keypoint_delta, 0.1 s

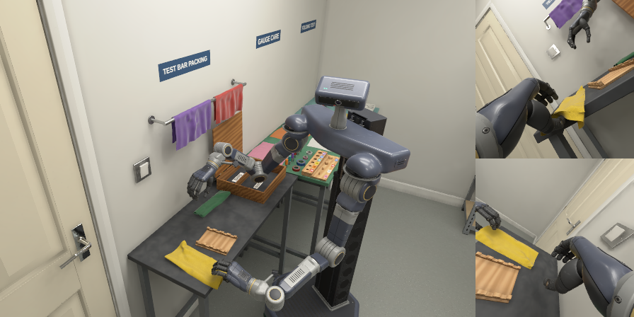R -153 839 1190, -22 93 -31, -53 -38 -76, 49, tips 15 15 125, 22 79 126, 4 79 125, -13 79 122, -28 82 110. L -54 1004 914, -73 54 42, 47 84 -28, 40, tips 15 -20 124, 21 -75 125, 4 -76 125, -13 -74 122, -27 -76 109. Base. Camera 1831, 1 48 88, 100 -1 0

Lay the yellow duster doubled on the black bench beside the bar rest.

R500500500t500500500i500500500m500500500r500500500l500500500 L498497502495492502504507497t500498500i500501500m500501500r500504500l500503500 B500500500
